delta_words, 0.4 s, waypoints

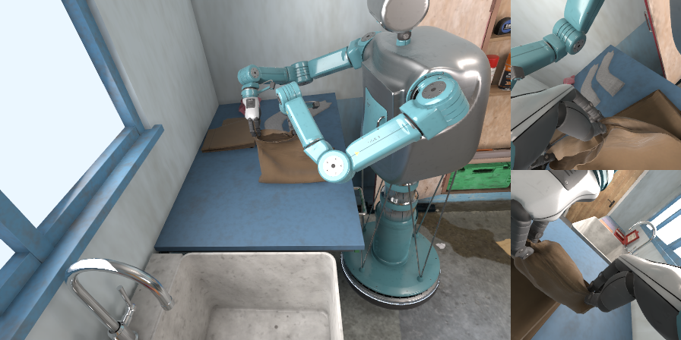R -96 604 1015, -1 100 -4, -14 -4 -99, 0, tips 15 35 125, 22 48 125, 4 48 126. L 47 610 1006, 0 100 0, 4 0 -100, 0, tips 14 -37 124, 21 -50 126, 5 -52 126. Base. Camera 1634, -11 61 79, 99 17 0

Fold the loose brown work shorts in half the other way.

R right 5 down 24 away 35 tipaway 0 open 1t506542478i495474485m501486491 L right 4 down 22 away 29 tipaway 0t506460478i496528484m501514492 B500500500
